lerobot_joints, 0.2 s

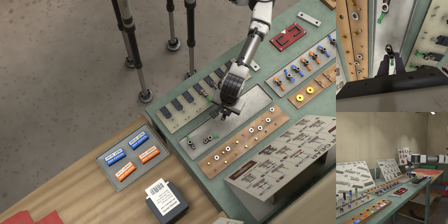R joints -55 91 92 104 -91 -88 3, 735 22 917, -1 0 -100, -80 -61 1, 16. Torso joints 666. Base. Camera 1161 -326 2236, -36 10 -93, 40 92 -5
{"j1.pos": -54.8, "j2.pos": 90.7, "j3.pos": 91.5, "j4.pos": 104.5, "j5.pos": -90.6, "j6.pos": -88.5, "j7.pos": 3.0, "grip.pos": 15, "t1.pos": 666.4, "forward.pos": 0.0, "left.pos": 0.0, "turn_left.pos": 0.0}

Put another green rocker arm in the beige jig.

{"j1.pos": -55.0, "j2.pos": 90.3, "j3.pos": 91.5, "j4.pos": 108.1, "j5.pos": -90.1, "j6.pos": -88.5, "j7.pos": 18.6, "grip.pos": 9, "t1.pos": 672.9, "forward.pos": -0.1, "left.pos": 0.0, "turn_left.pos": 0.0}
